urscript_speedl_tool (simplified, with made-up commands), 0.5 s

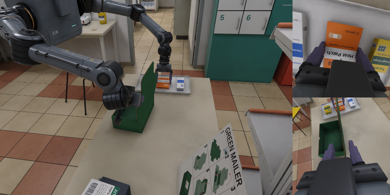R -59 478 673, 23 57 79, 96 0 -29, 40. L 93 698 1168, -4 97 -25, -98 0 17, 83. Base. Camera 722, -2 58 82, 100 3 0

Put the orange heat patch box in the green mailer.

right: speedl(in_tool([0.001, 0.000, -0.001, 0.00, 0.00, 0.00]), a=5)
right: rq_move(146)
left: speedl(in_tool([0.069, 0.031, -0.106, 0.00, 0.00, 0.02]), a=5)
left: rq_move(41)
set_base([0.000, 0.000, 0.000])
